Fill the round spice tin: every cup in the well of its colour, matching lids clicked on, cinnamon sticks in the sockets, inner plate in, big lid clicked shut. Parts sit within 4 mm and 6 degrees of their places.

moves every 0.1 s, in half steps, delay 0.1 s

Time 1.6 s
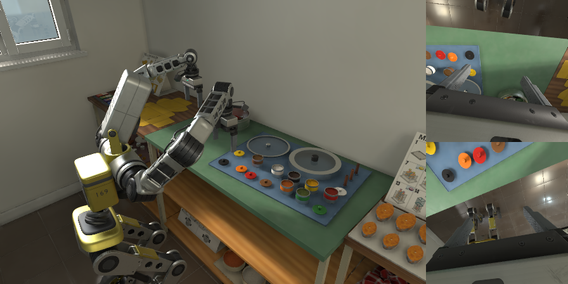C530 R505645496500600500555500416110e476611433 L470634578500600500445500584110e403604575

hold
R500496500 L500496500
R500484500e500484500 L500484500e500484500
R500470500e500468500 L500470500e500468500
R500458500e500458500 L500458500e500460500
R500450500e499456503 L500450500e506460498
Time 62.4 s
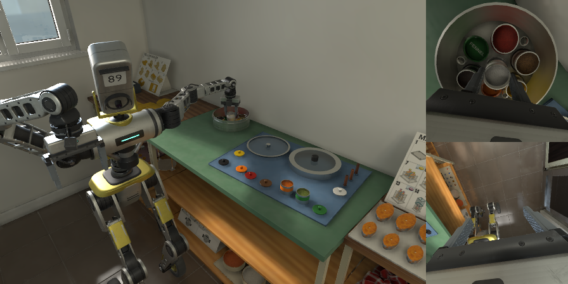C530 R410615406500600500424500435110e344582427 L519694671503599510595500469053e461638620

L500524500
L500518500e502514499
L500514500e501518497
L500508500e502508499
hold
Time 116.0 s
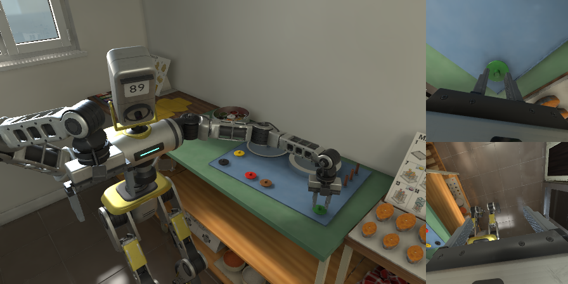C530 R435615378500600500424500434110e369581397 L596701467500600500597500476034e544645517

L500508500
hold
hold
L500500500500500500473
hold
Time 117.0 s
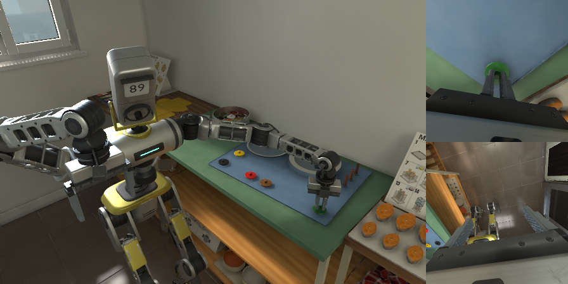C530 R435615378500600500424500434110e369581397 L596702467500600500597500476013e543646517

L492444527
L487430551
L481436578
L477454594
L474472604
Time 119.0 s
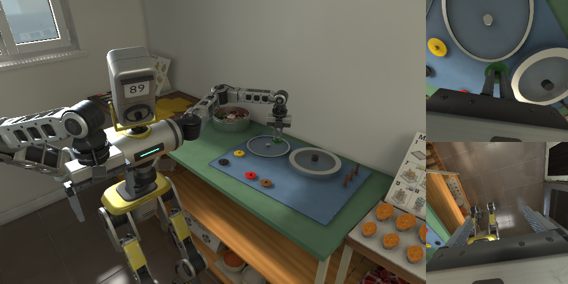C530 R435615378500600500424500435110e369582397 L571680565500600500597500477013e502627586

L474494609e459496515
L473496607e468498511
L471496607e473500509
L471494607e479500507
L472494609502498499500e486500504
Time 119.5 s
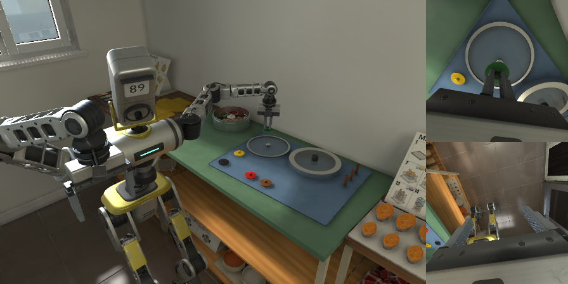C530 R435615378500600500424500434110e369581397 L562679598499600499597501477013e492626590

L473496607
L474498604
L477502594
L484512570
L491520545
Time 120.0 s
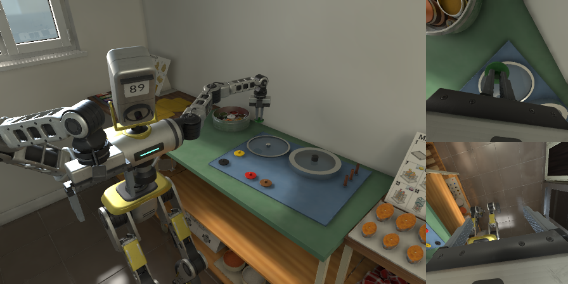C530 R435615378500600500424500434110e369581397 L556678623500600500597500478013e492627590

L496518521
L500510504
L502504499
hold
hold
hold
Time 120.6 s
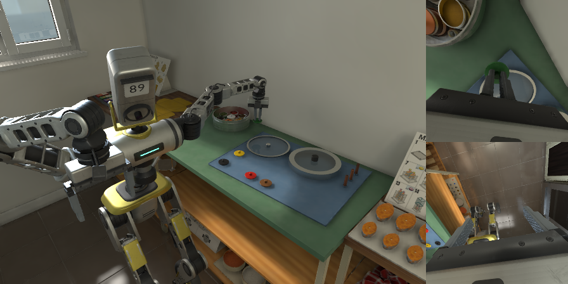C530 R435615378500600500424500434110e369581397 L555682629500600500597500477013e494628589

B497500500
B489500500
B477500499
B465500499
B455500499
B447500499
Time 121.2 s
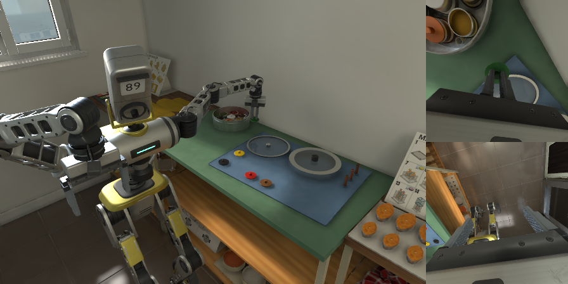C530 R429615384500600500424500435110e363581404 L549682635500600501597501477013e489628596

B441500498
B437500498
B435500498
B435500499
B438500499
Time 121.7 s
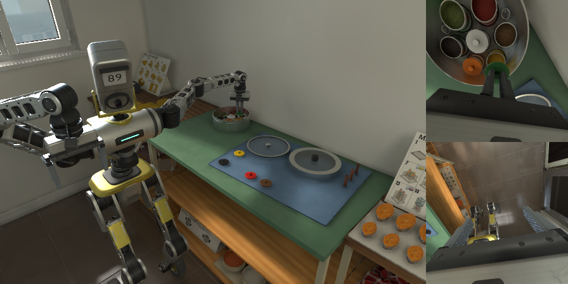C530 R407615409500600500424500435110e341581429 L529682659500600500597500477013e468628620

L500500500 B443500498
B451500498
B459500499
B469500500
B481500500
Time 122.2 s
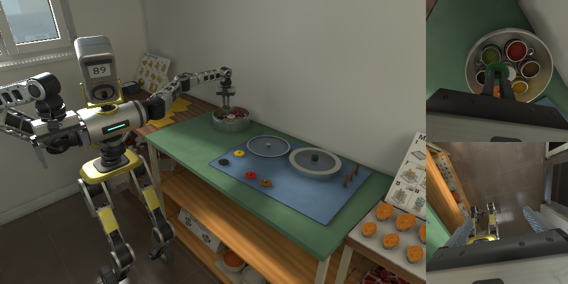C530 R388615431500600500424500435110e322581451 L510682681500600500597500476013e450628642

B493500499
hold
hold
hold
hold
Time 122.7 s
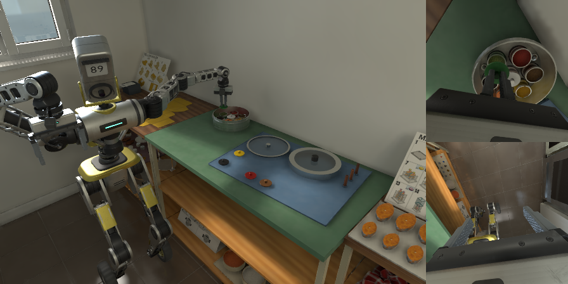C530 R385615434500600500423500436110e319581455 L508682684500600500597500476013e447628645

hold
hold
L499512503
L500526504
L500534504
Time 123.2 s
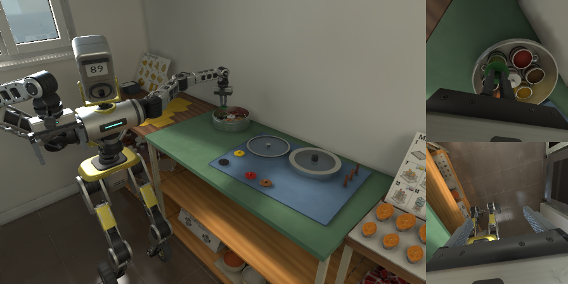C530 R384615434500600500424500436110e319581455 L507683684500600500597500476013e447629645

L499532503
L501522502
L500512500
hold
hold
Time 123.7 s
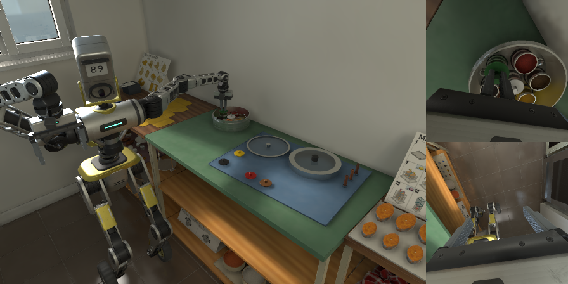C530 R384615435500600500424500436110e319581455 L507690685500600500597500476013e447632645

L500500500
hold
L500502500
L500510500
L502520499
L502522499
L500522500
L500520500
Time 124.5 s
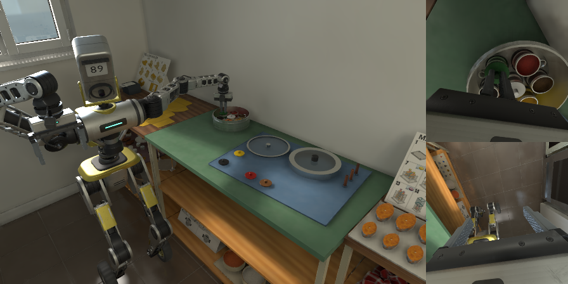C530 R384615435500600500424500436110e319581455 L507693685500600500597500476013e447633645

L500520500
L501520502500500500500
hold
hold
L501510502
